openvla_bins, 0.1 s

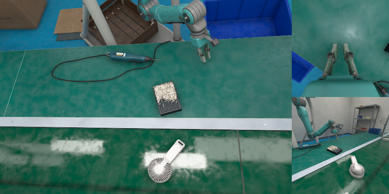R 276 -186 1019, 37 63 68, -77 62 -15, 16. Camera 955, -17 -40 -90

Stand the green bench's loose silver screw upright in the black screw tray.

129 129 132 128 128 128 42
